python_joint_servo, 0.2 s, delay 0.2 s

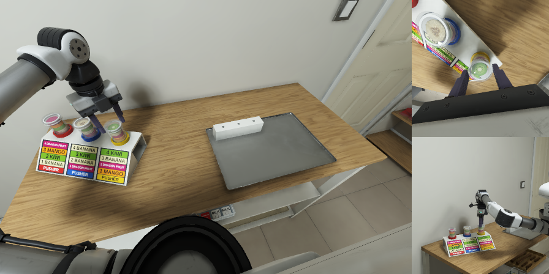R joints -76 105 75 104 72 100 115, 675 168 152, 1 1 -100, 55 -84 0, 53. Torso joints 567. Base. Head -15 49. Camera 245 -20 506, 63 -17 -75, -26 -97 0
arm.servo_j([-1.321, 1.829, 1.306, 1.821, 1.258, 1.752, 2.002])
arm.gripper.move(0.053)
torso.move(0.567)
base.move(0.000, 0.000, 0.000)
head.move(-0.265, 0.853)

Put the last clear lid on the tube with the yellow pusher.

arm.servo_j([-1.321, 1.828, 1.307, 1.822, 1.260, 1.751, 2.002])
arm.gripper.move(0.068)
